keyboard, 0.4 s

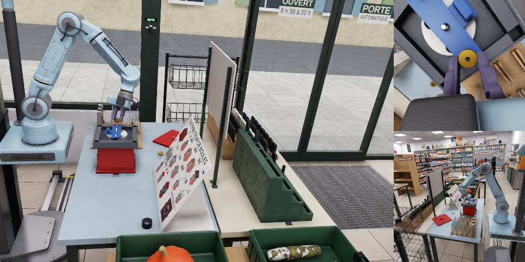R -288 622 1418, -16 88 -44, -94 1 34, 24. Base. Camera 1625, 4 42 91, 100 -9 0

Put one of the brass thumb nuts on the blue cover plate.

> f8 w1 x24
